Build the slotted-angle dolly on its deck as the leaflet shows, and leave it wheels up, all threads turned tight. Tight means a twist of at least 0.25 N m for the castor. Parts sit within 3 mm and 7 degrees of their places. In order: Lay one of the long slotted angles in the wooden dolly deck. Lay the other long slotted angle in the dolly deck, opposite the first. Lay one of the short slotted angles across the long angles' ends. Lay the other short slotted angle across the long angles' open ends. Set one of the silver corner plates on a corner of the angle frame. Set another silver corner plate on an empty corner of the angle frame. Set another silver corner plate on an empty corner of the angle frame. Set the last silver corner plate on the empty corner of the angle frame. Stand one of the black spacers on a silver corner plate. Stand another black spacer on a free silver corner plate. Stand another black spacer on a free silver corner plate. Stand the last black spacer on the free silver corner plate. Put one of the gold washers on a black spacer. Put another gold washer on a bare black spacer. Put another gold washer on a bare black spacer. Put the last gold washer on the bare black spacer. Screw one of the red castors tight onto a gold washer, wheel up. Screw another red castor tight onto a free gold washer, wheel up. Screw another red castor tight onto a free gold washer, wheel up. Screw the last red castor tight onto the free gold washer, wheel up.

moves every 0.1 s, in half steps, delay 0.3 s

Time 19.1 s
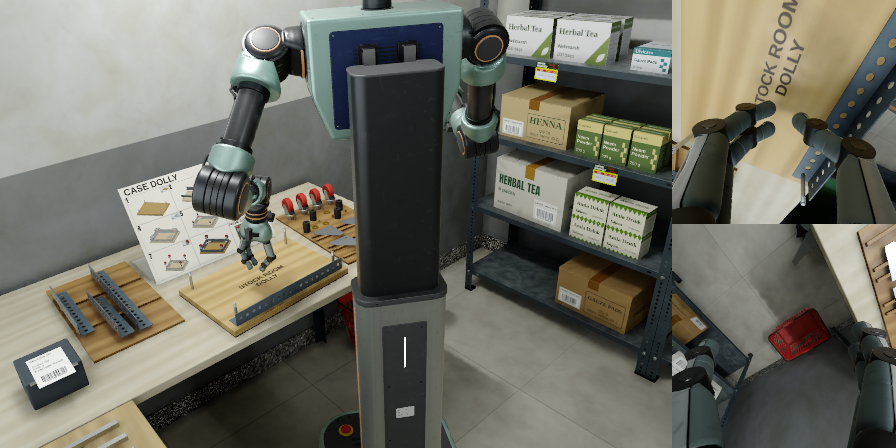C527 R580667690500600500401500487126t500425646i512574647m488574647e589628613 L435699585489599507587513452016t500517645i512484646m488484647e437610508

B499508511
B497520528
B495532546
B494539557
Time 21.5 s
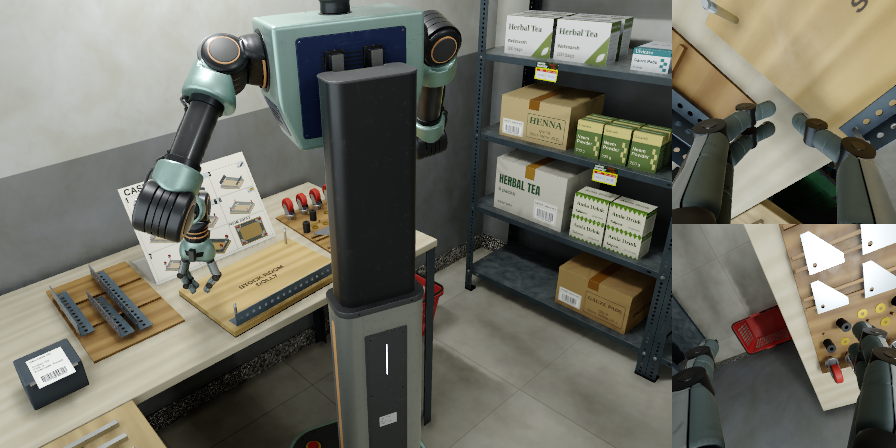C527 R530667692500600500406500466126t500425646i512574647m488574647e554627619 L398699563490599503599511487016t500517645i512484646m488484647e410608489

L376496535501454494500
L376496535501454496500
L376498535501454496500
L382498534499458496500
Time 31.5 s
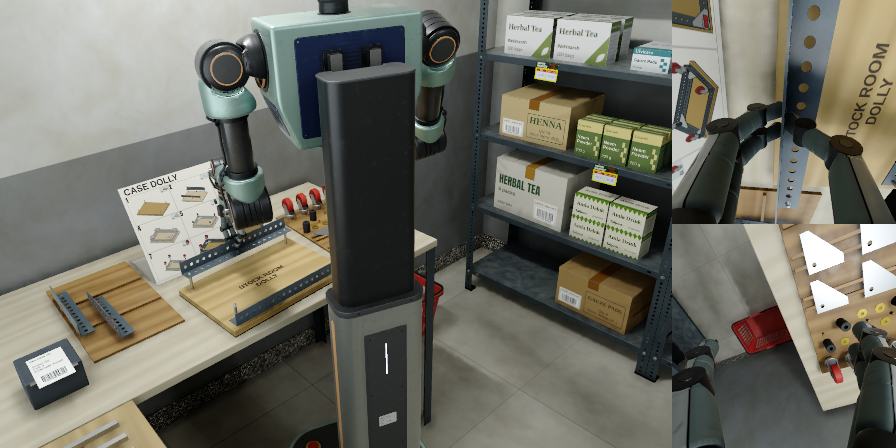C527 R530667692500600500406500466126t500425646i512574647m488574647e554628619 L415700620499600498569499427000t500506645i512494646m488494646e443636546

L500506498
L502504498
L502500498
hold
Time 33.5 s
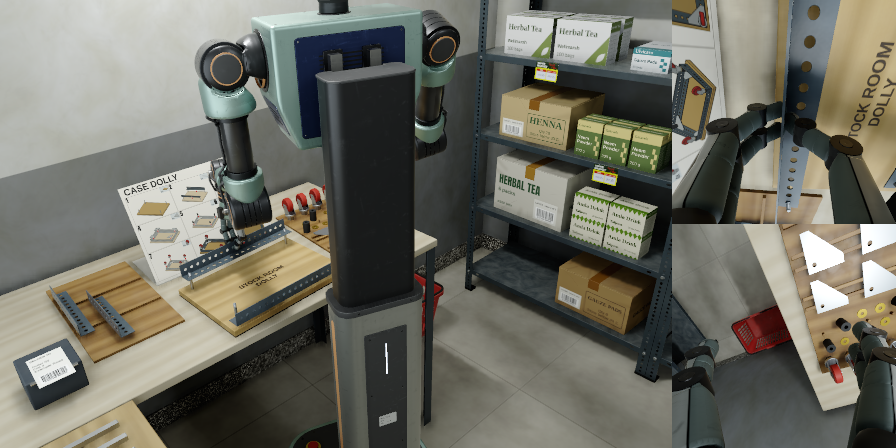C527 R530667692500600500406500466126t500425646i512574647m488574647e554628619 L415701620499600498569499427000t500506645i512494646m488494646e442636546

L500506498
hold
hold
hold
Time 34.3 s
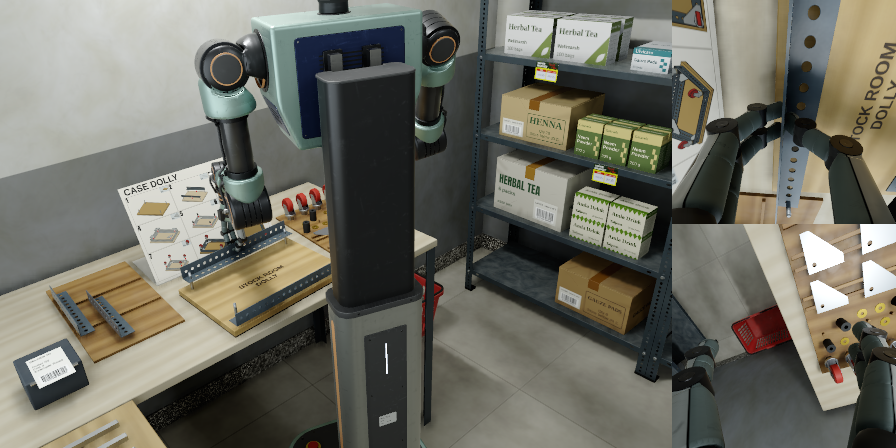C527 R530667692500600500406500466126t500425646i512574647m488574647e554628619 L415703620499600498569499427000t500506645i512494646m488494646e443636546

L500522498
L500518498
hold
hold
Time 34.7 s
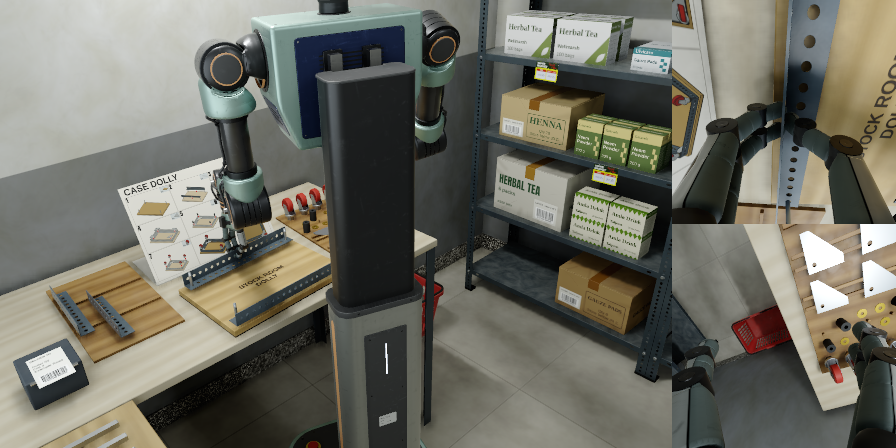C527 R530667692500600500406500466126t500425646i512574647m488574647e554628619 L415709620499600498569499427000t500506645i512494646m488494646e442636547

hold
L500500498t500484492i500513494m500513494
Lt500495497i500504498m500504498
L502498498t500501500i500499500m500499500
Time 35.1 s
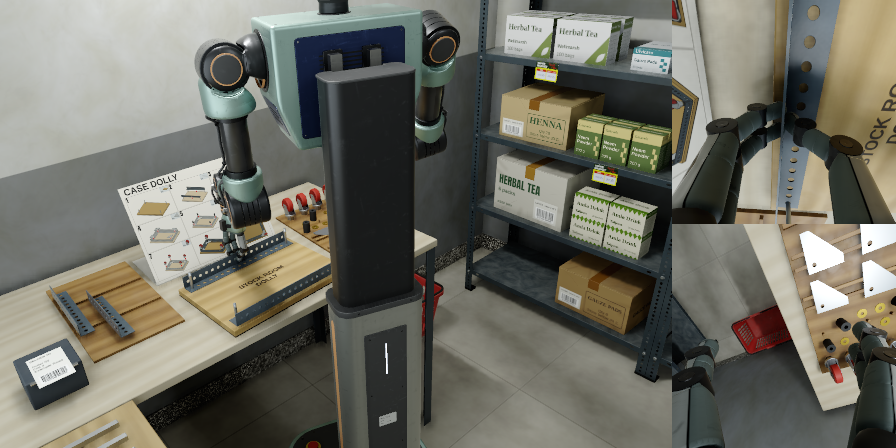C527 R530667692500600500406500466126t500425646i512574647m488574647e554628619 L415711620499600498569499427000t500506645i512494646m488494646e442636547

Lt500502500i500498500m500498500
Lt500502500i500496500m500496500
Lt500503500i500496500m500496500
Lt500508499i500492500m500492500
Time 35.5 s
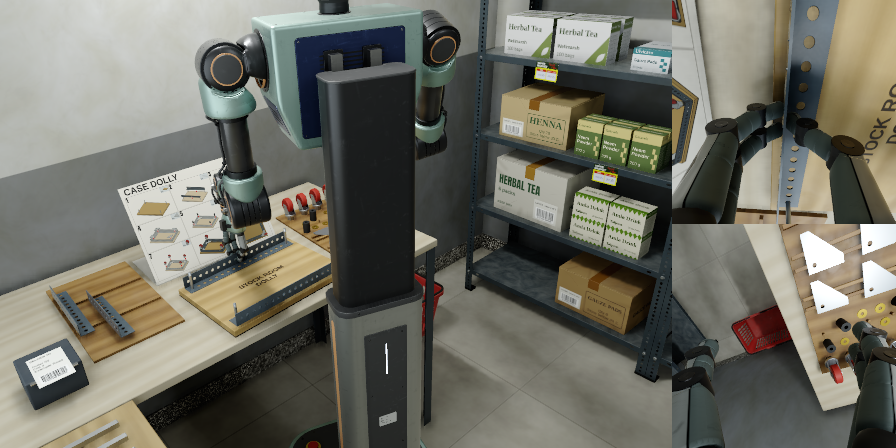C527 R530667692500600500406500466126t500425646i512574647m488574647e554628619 L415711620499600498569500427000t500508645i512493646m488493646e442636548

Lt500507500
hold
Li500498501
L500494498m500499501
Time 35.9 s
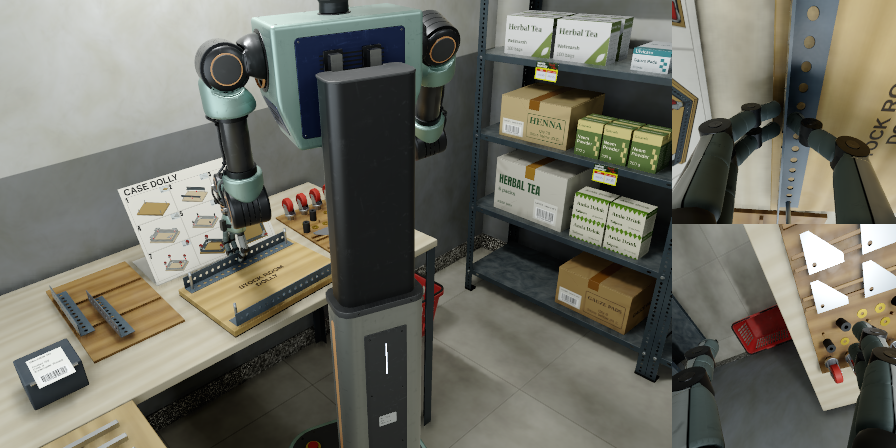C527 R530667692500600500406500466126t500425646i512574647m488574647e554628619 L415711620499600498569499427009t500513645i512488646m488488646e442636548

L500470498
L497446496
L486432488500492500500
L469432475500484500500
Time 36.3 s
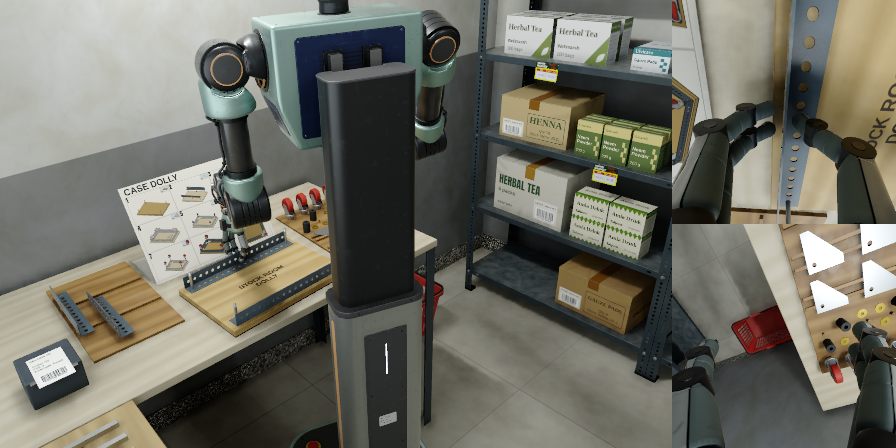C527 R530667692500600500406500466126t500425646i512574647m488574647e554628619 L415710620499600498569499427016t500517645i512484647m488484646e442636548

L437456455500468500500
L408484433500454498500
L394500424498446498500
L392502420498444498500
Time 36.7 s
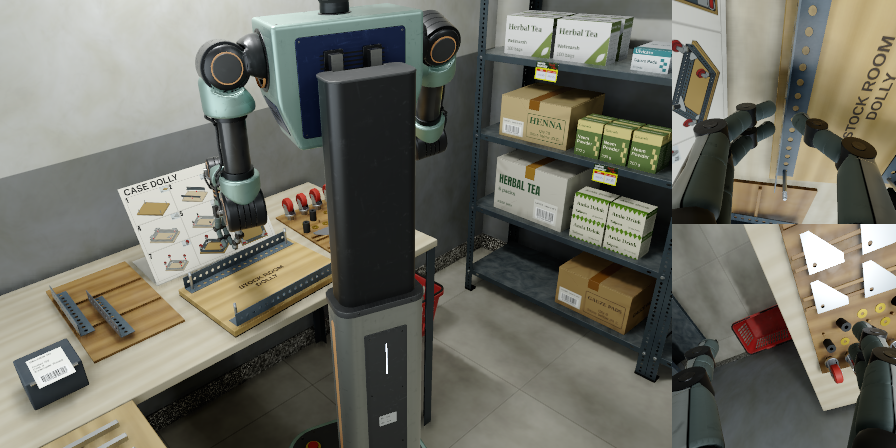C527 R530668692500600500406500466126t500425646i512574647m488574647e554628619 L411697617499600499575500433016t500517645i512484647m488484647e440636544

L394504422498444498500
L396502424498444500500
L399500425498446500500
L399500425498446500500
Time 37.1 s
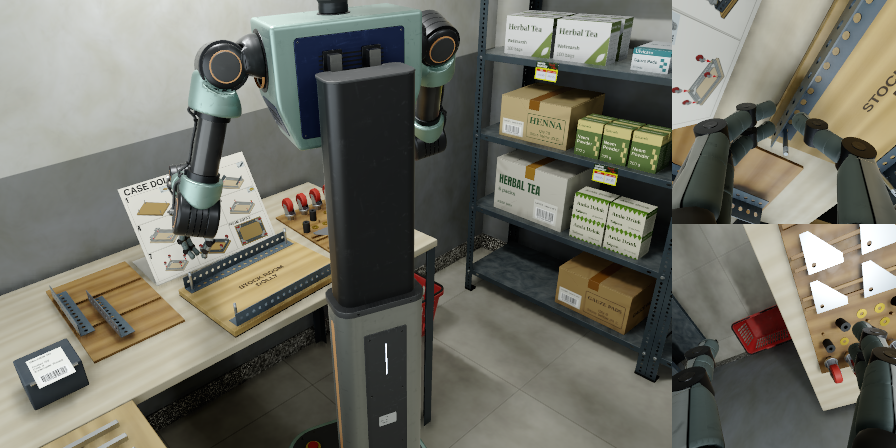C527 R529667692500600500406500466126t500425646i512574647m488574647e554628619 L389697601501600497594498467016t500517645i512484647m488484647e417632530

L394502424498444500500
L394502422498444500500
L396502424498444500500
L399500425498446502500
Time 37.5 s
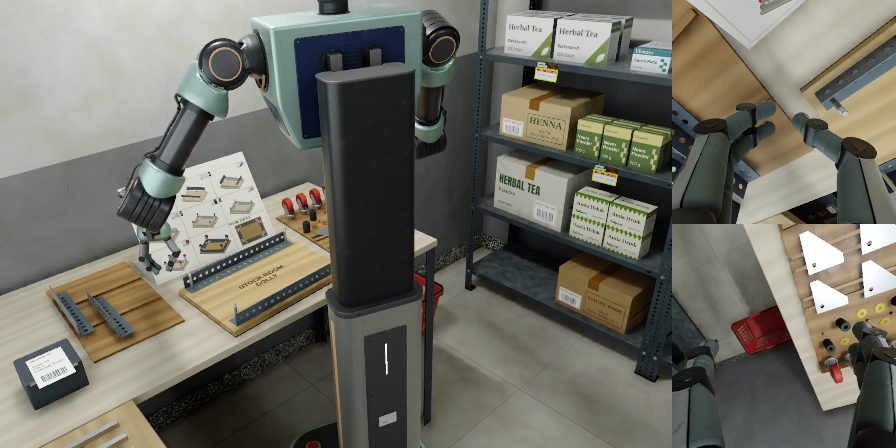C527 R530667692500600500406500466126t500425646i512574647m488574647e554628619 L367698586502600496600498506016t500517645i512484647m488484647e396618518

L401500429496448503500
L413502435496454501500
L441508454498468500500
L466514472498482502500
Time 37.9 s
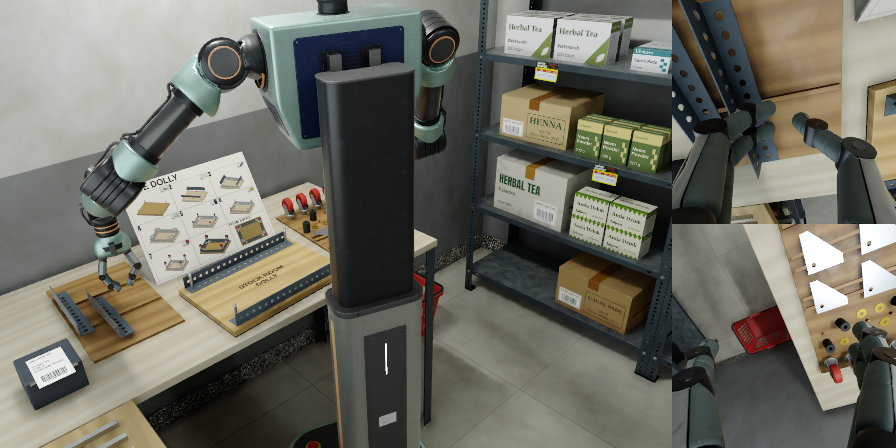C527 R529667692500600500406500466126t500425646i512574647m488574647e554628619 L345698570504600496589499545016t500517645i512484647m488484647e383605513

L490512488498492502500
hold
hold
hold
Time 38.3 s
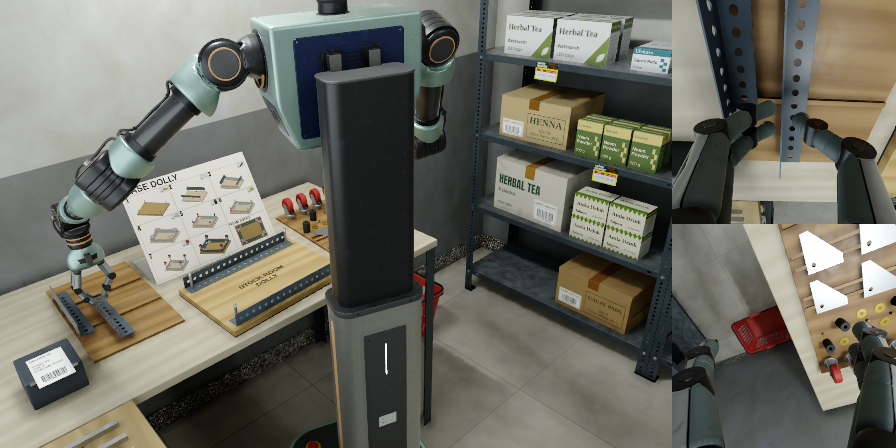C527 R529667692500600500406500466126t500425646i512574647m488574647e554628619 L333701561505600495578500563016t500517645i512484647m488484647e381603516

hold
hold
hold
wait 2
L516508485
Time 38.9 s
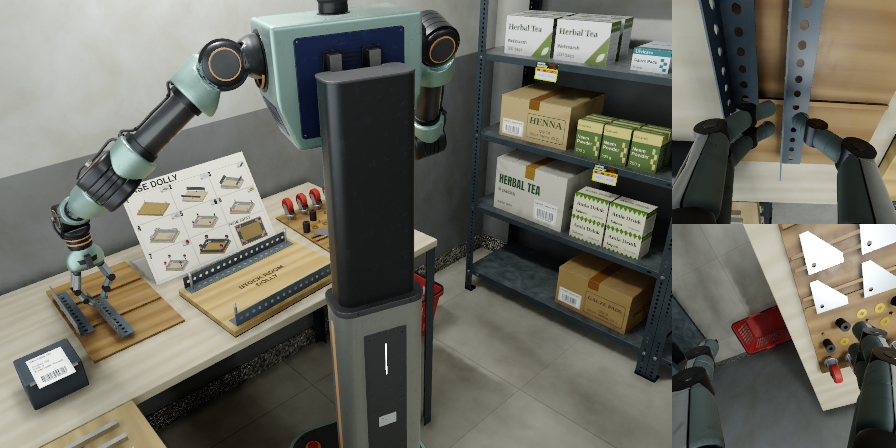C527 R529667692500600500406500466126t500425646i512574647m488574647e554628619 L333701561504600495577500563016t500517645i512484647m488484647e381604516

L526522473502500500500
L524534475
L514538487
L507536495
L504528497500500502500
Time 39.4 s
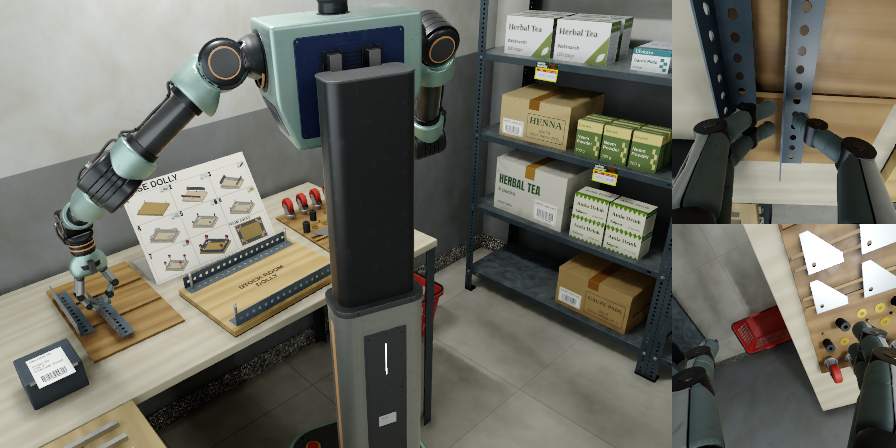C527 R529667692500600500406500466126t500425646i512574647m488574647e554628619 L336705558505600495577500563016t500517645i512484647m488484647e382604514

L502514500
hold
hold
hold
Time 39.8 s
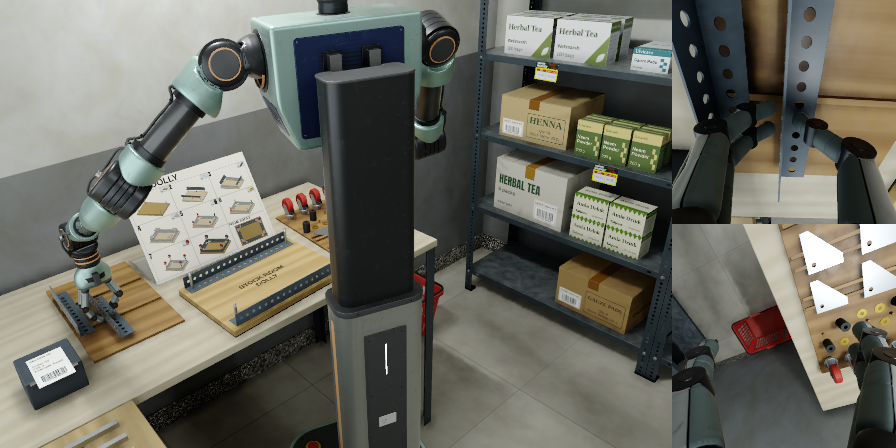C527 R529667692500600500406500466126t500425646i512574647m488574647e554628619 L337712557504600496577500563016t500517645i512484647m488484647e385609517

hold
Lt500496501i500505500m500505500
Li500506500m500506500
Lt500495500
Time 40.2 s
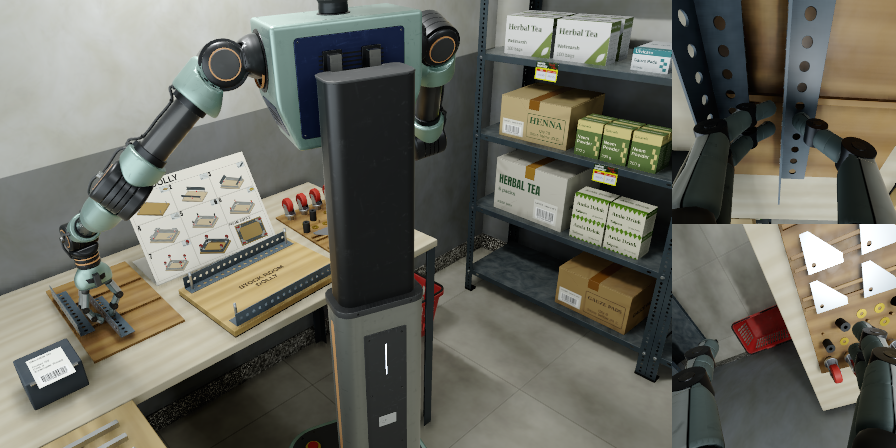C527 R529667692500600500406500466126t500425646i512574647m488574647e554628619 L337712557504600496577500563016t500517645i512484647m488484647e386609517

Lt500494500i500506500m500506500
Lt500494500i500506500m500506500
Lt500494500i500506500m500506500
Lt500498499i500502499m500502499
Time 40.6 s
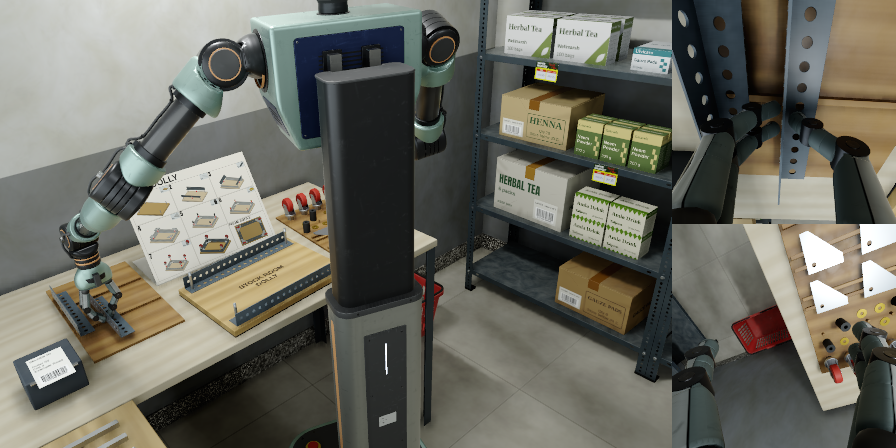C527 R529667692500600500406500466126t500425646i512574647m488574647e554628619 L337712557504600496577500563007t500513646i512489647m488489647e386609517

Lt500490495i500508496m500507496
Lt500482489i500514492m500513492
Lt500478487i500517491m500516491
L504496499
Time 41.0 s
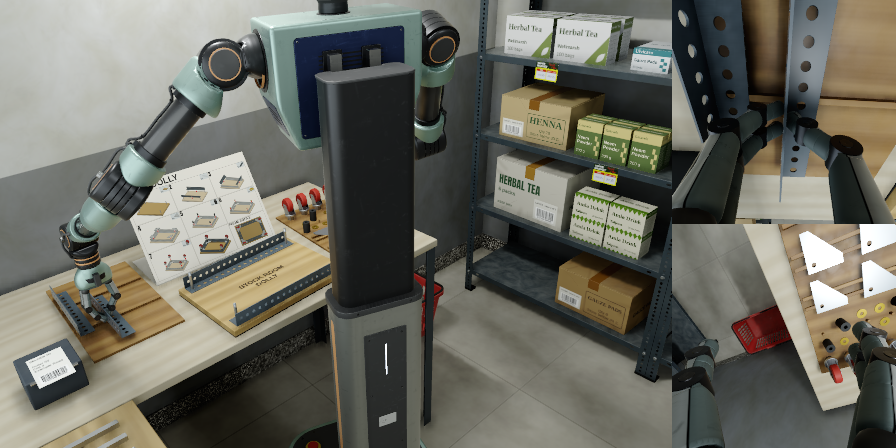C527 R529667692500600500406500466126t500425646i512574647m488574647e554628619 L337712557504600496577500563000t500509646i512493647m488493647e386609517

L519480503t500479488m500516492
L540462505i500517491
L575456511502498502500
L605460515
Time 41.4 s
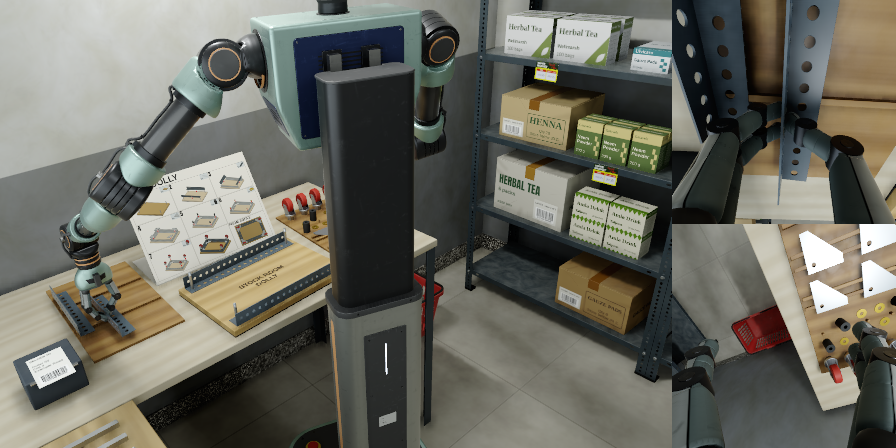C527 R529667692500600500406500466126t500425646i512574647m488574647e554628619 L337712557504600496577500563000t500507645i512494646m488494646e386609517

L624462520502496502500
L624464522502496502500
L628464523504496501500
L628464523
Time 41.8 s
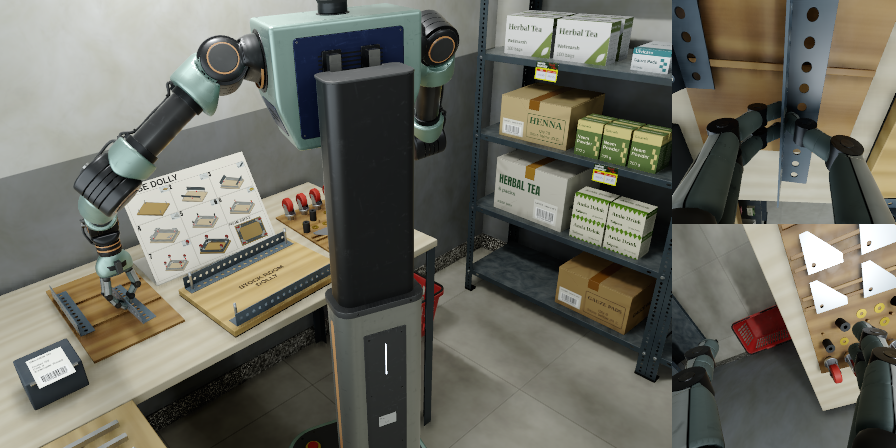C527 R529667692500600500406500466126t500425646i512574647m488574647e554628619 L354704560503600496577500564000t500507645i512494646m488494646e385601506

L626464522504498501500
L624466520504496501500
L621466518
L607470517502498502500
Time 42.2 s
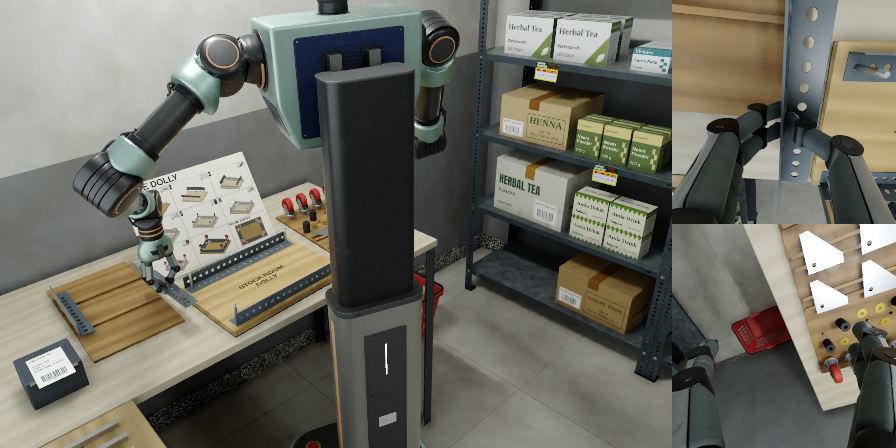C527 R529667692500600500406500466126t500425646i512574647m488574647e554628619 L380697564501600498575500566000t500507645i512494646m488494646e388598498

L574482513502498502500
L542494508
L519500505
L509500502
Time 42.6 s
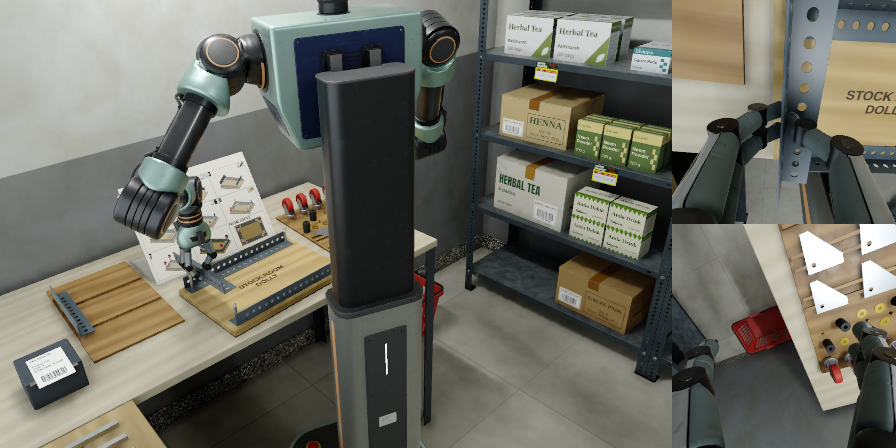C527 R529667692500600500406500466126t500425646i512574647m488574647e554628619 L404691568500600500574500568000t500507645i512494646m488495646e406609492

L506500499
hold
hold
hold
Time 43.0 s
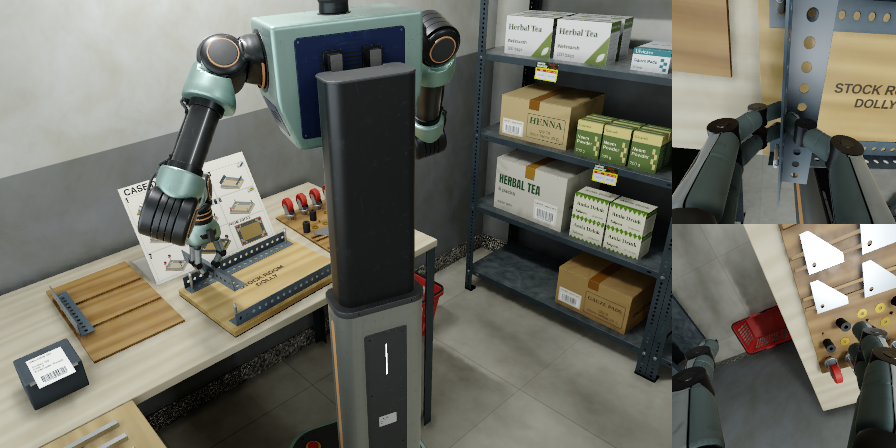C527 R529667692500600500406500466126t500425646i512574647m488574647e554628619 L407692570500600500573500568000t500507645i512494646m488495646e415614492

hold
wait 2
L490506488502500502500
L477514476
L475516472502500502500
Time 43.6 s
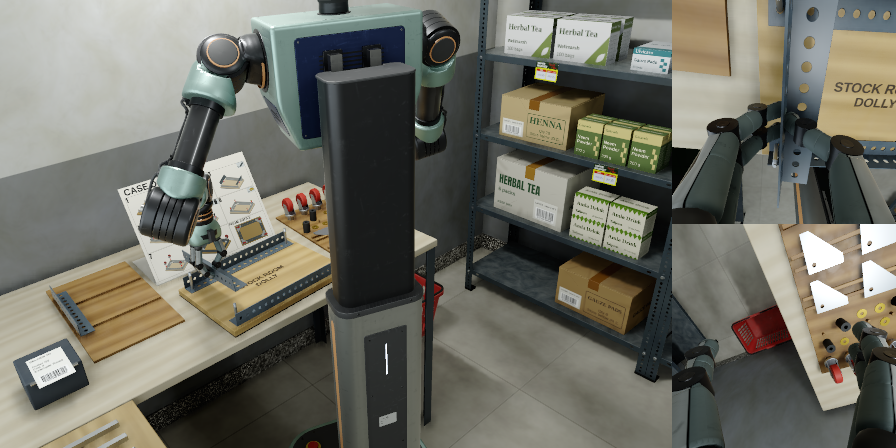C527 R529667692500600500406500466126t500425646i512574647m488574647e554628619 L408692569500600500573500568000t500507645i512494646m488495646e415614492

L480512479502500502500
L490512488502500502500
L499512496
L504506499
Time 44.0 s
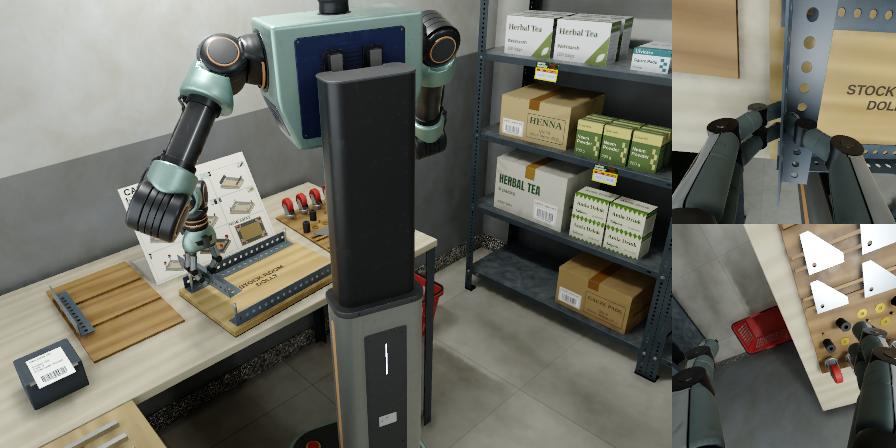C527 R529667692500600500406500466126t500425646i512574647m488574647e554628619 L403695566499600502573500568000t500507645i512494646m488495646e409609490

hold
hold
hold
hold
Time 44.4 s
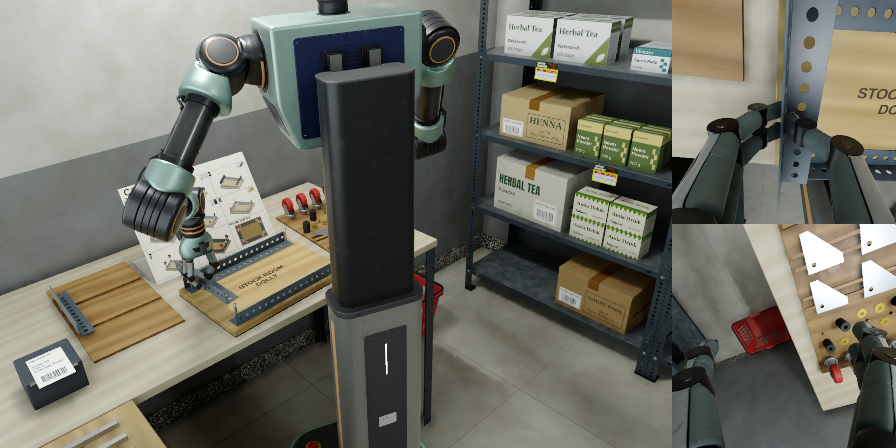C527 R529667692500600500406500466126t500425646i512574647m488574647e554628619 L403697565498600502573500568000t500507645i512494646m488495646e410609490

Li500518491m500515493
L502498498
L502500498502500502500
hold
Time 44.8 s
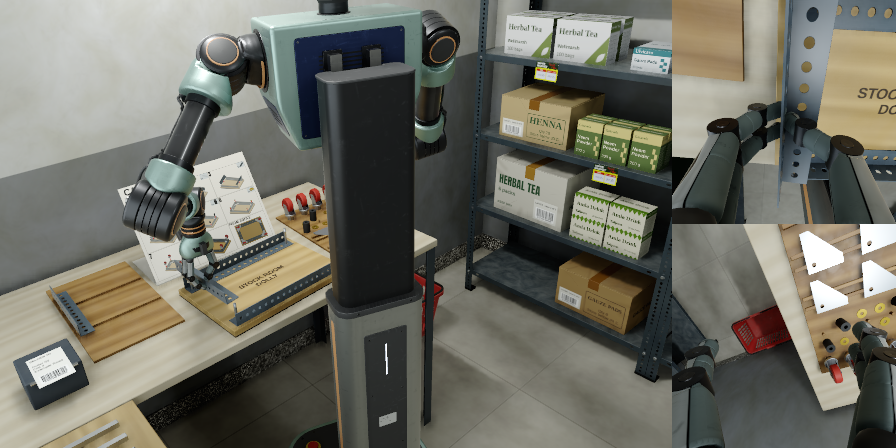C527 R529667692500600500406500466126t500425646i512574647m488574647e554628619 L403697565498600502574500568000t500507645i512494646m488495646e410609490

L502500498
L502504498
L502506500
L502508500
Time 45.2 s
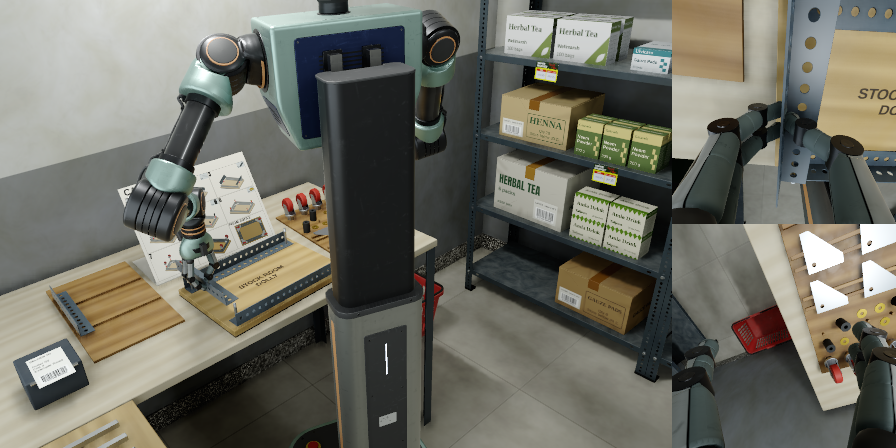C527 R529667692500600500406500466126t500425646i512574647m488574647e554628619 L403698565498600503574500568000t500507645i512495646m488494646e411609489

L502508500
L502510498
L502510500
L502510500
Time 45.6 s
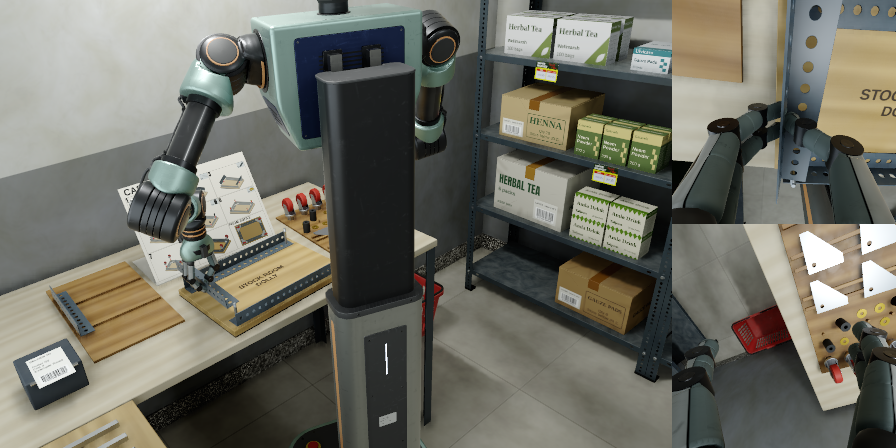C527 R529667692500600500406500466126t500425646i512574647m488574647e554628619 L403699565498600503574500568000t500507645i512495646m488494646e412610490

L500508500
L500508498
L500510498
L502508500
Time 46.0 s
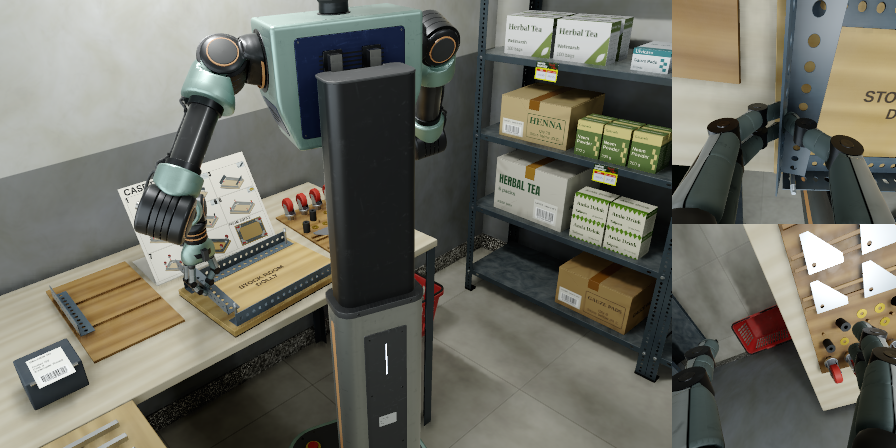C527 R529667692500600500406500466126t500425646i512574647m488574647e554628619 L403702565498600503573499568000t500507645i512495646m488494646e415612490

L502502500
hold
Li500516492m500517491
hold
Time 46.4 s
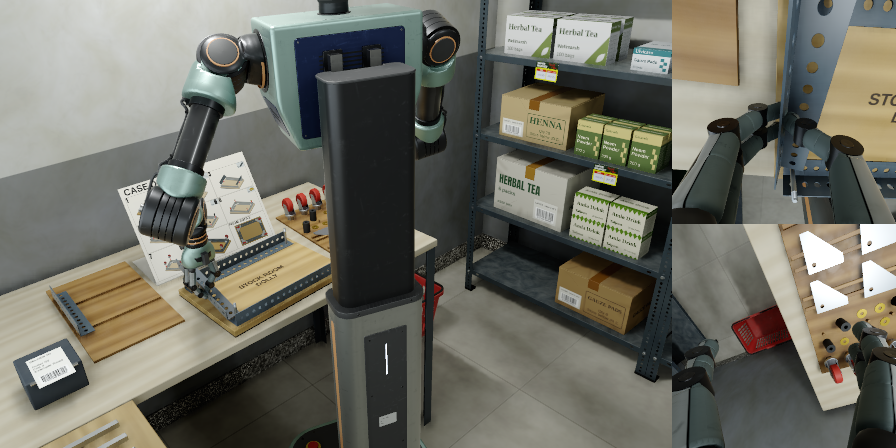C527 R529667692500600500406500466126t500425646i512574647m488574647e554628619 L403704565497600504573499568000t500507645i512495645m488494647e416613491

L504496497
L506494497
L506486497
L504478499
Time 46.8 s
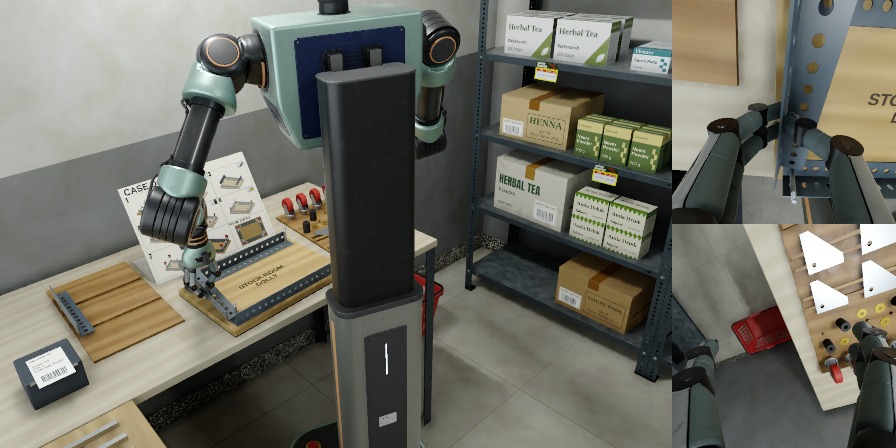C527 R530667692500600500406500466126t500425646i512574647m488574647e554628619 L403704565497600504573499568000t500507645i512495645m488494647e416613491

L502474500
L502474500
L502472498
L502472498
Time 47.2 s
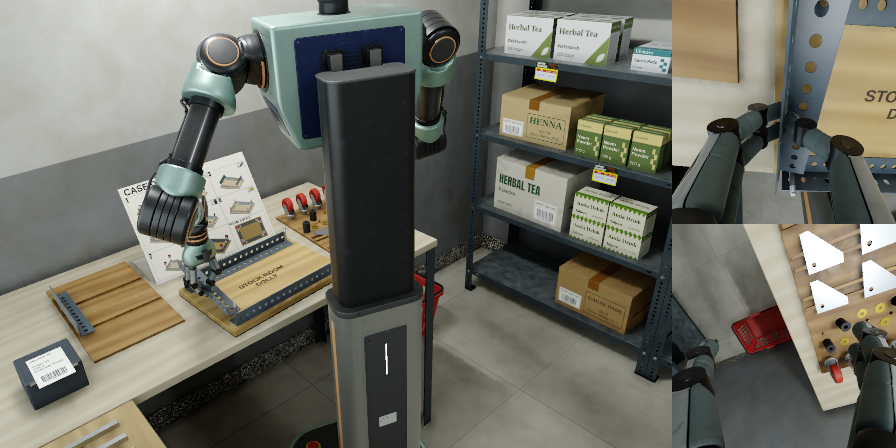C527 R529667692500600500406500466126t500425646i512574647m488574647e554628619 L403702565498600503574500568000t500507645i512495646m488495646e415612490

L502470498
L502472498
L502472500
L502472500
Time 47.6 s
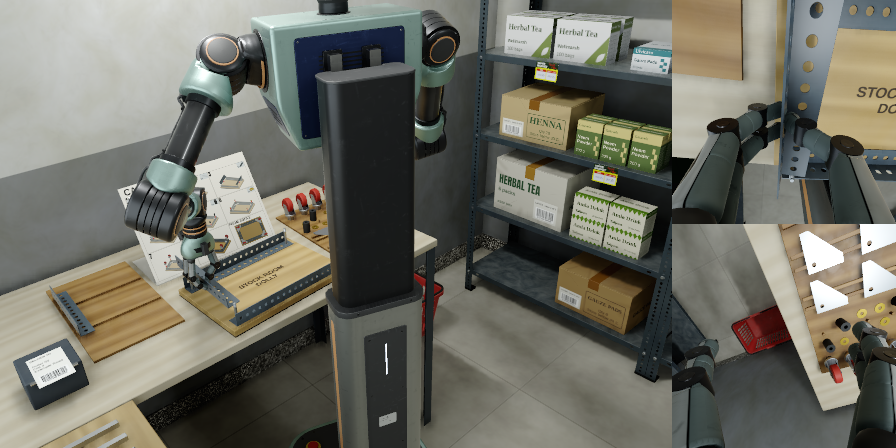C527 R529667692500600500406500466126t500425646i512574647m488574647e554628619 L403697565498600503574500568000t500507645i512494646m488495646e411609489

L502480500
hold
L502496498
hold
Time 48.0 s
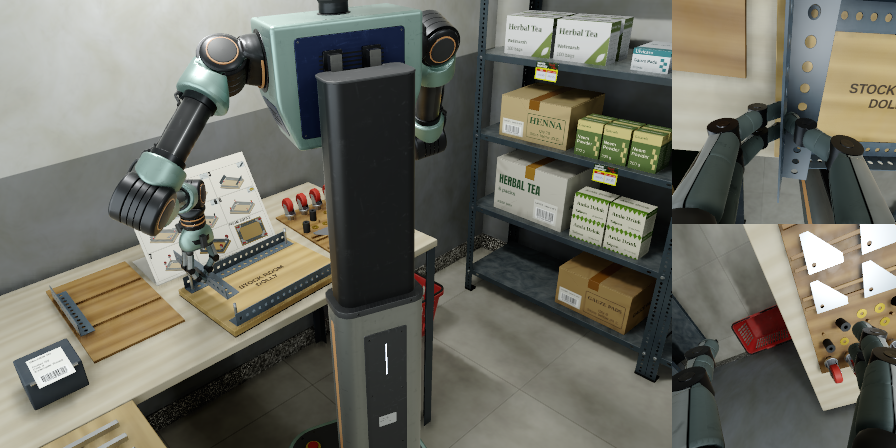C527 R529667692500600500406500466126t500425646i512574647m488574647e554628619 L403691565498600503573500568000t500507645i512494646m488495646e405604488

hold
L508502509498498498500
L516506519495498495500
L520508523495500495500
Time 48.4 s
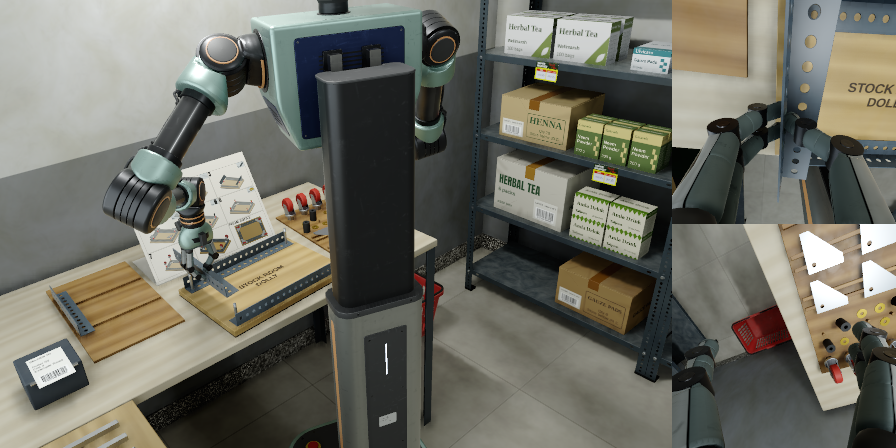C527 R529667692500600500406500466126t500425646i512574647m488574647e554628619 L403690564498600503574500568000t500507645i512494646m488495646e404603488

L517504517495502497500
L512502510
L507500505
L504500501500500500500
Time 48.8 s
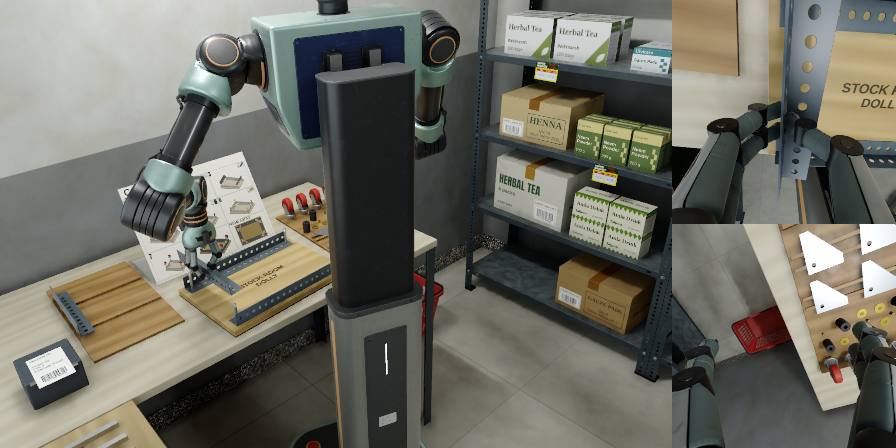C527 R529667692500600500406500466126t500425646i512574647m488574647e554628619 L406692568501600500573499568000t500507645i512494646m488495646e410611491

L502498500
Li500517491m500515493
hold
hold
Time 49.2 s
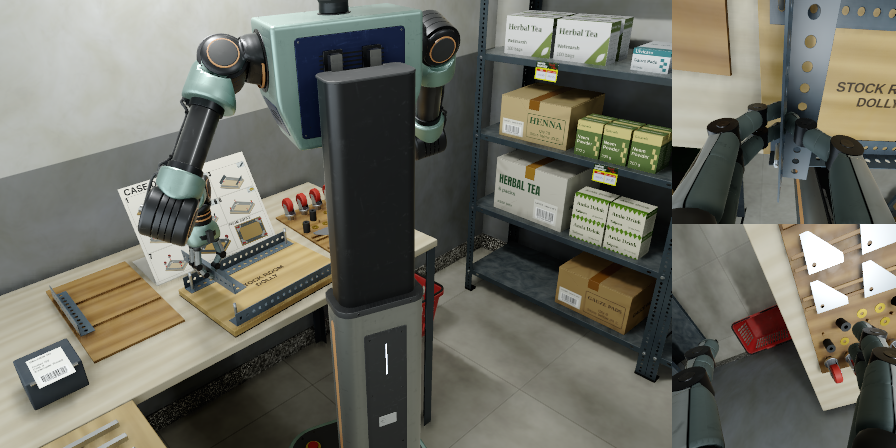C527 R529667692500600500406500466126t500425646i512574647m488574647e554628619 L407693569501600498573500568000t500507645i512494646m488495646e415615493

L490504488
L478510478500500498500
L475512474
L480510479
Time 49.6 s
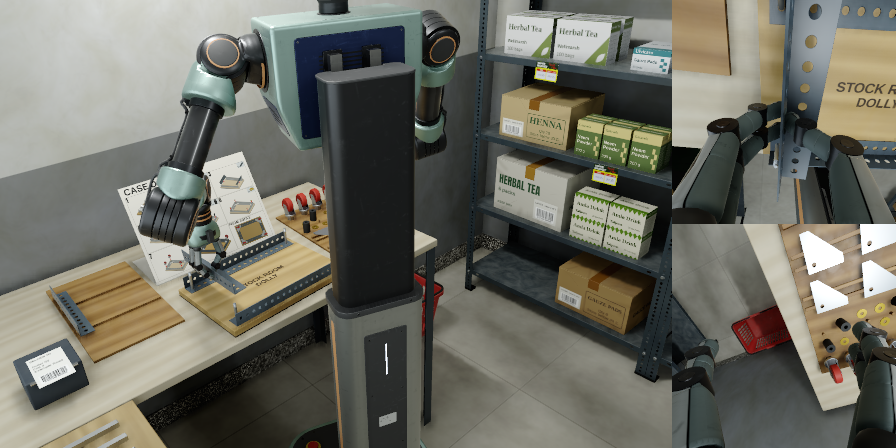C527 R529667692500600500406500466126t500425646i512574647m488574647e554628619 L407693569501600498573500568000t500507645i512494646m488495646e415615493

L492510489
L501510496
L504504499
hold
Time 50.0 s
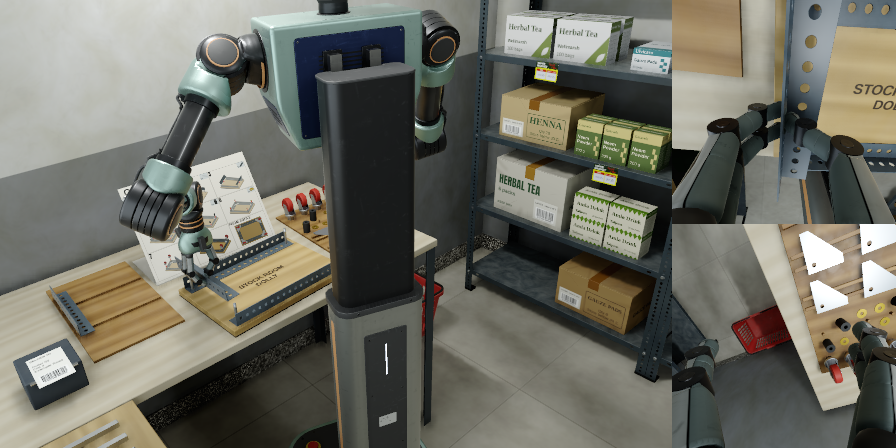C527 R529667692500600500406500466126t500425646i512574647m488574647e554628619 L403695565502600498573500568000t500507645i512494646m488495646e407610492

hold
hold
hold
hold
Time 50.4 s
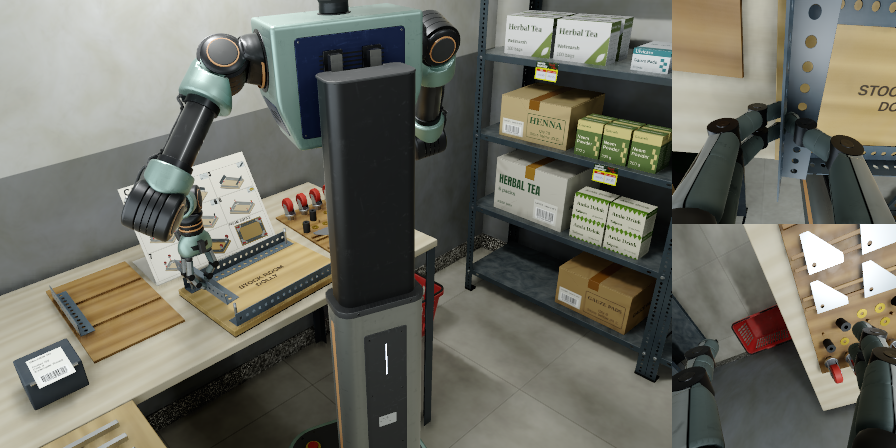C527 R530667692500600500406500466126t500425646i512574647m488574647e554628619 L403697565502600498573500568000t500507645i512494646m488495646e409610492

L502498498
L502500498500498502500
L502502498
L502502498
L500504498
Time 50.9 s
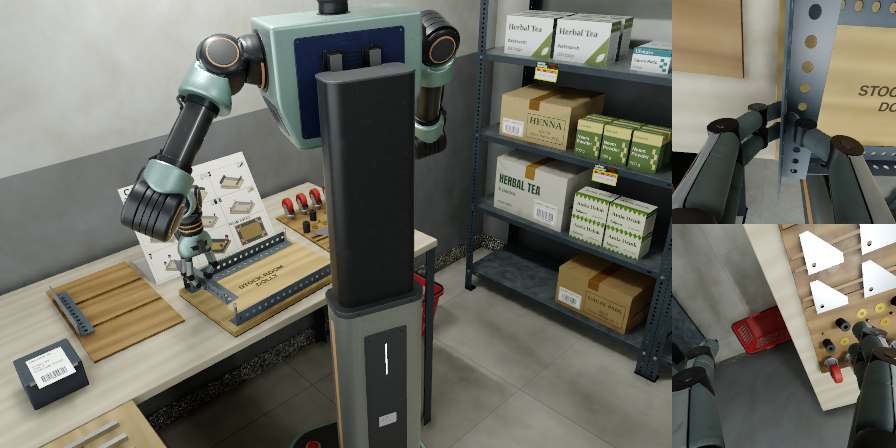C527 R529667692500600500406500466126t500425646i512574647m488574647e554628619 L402697565502600498573500568000t500507645i512494646m488495646e409610492

L500508500
L502508500
L504508499
L502508498
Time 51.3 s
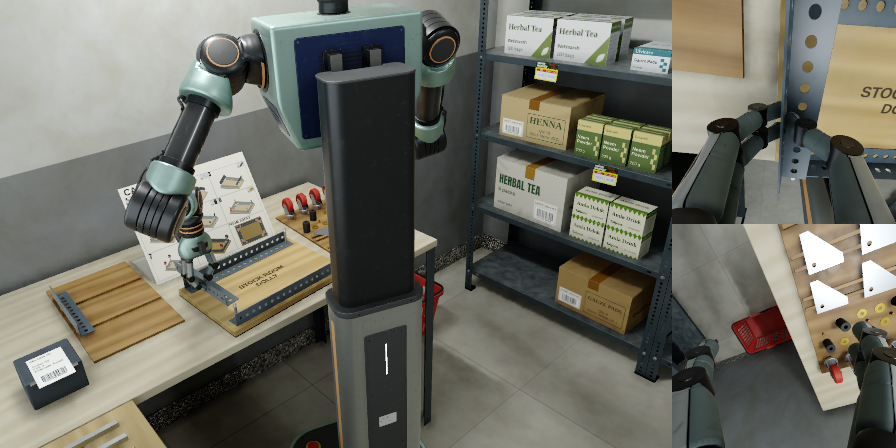C527 R529667692500600500406500466126t500425646i512574647m488574647e554628619 L402698565502600498573500569000t500507645i512494646m488495646e410611492

L502508498
L502510498
L502510498
L500508500
